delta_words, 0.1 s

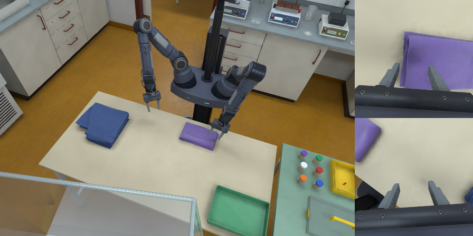R -101 1275 1120, 14 94 -32, -94 2 -35, 60. L 314 1346 961, -25 96 -13, -92 -19 34, 60. Base. Camera 1410, 4 77 63, 100 -5 0

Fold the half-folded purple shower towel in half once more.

R right 37 down 3 near 15 tipaway 1 cw 7 tipright 2 L right 0 tipaway 0 B500500500
